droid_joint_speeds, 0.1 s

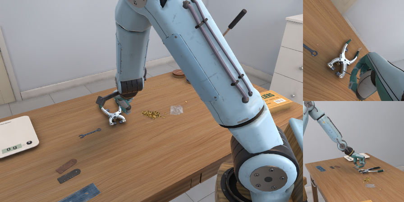R joints -2 31 -40 129 32 -11 -18, 669 -395 52, -14 -24 -96, 69 -72 8, 0, tips 18 40 106, 19 52 108, 6 45 64, -10 42 58, -22 41 52. Torso joints 487. Camera 395 399 581, 18 -85 -50, -98 -21 0

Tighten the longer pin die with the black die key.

[-0.23, 0.11, -0.28, -0.04, 0.33, 0.20, 0.10, 1.00, 0.000, 0.000, 0.000, 0.000, 0.000, 0.000, 0.000, 0.000, 0.000, 0.000, 0.000, 0.000, 0.000, 0.000, 0.000, 0.000]
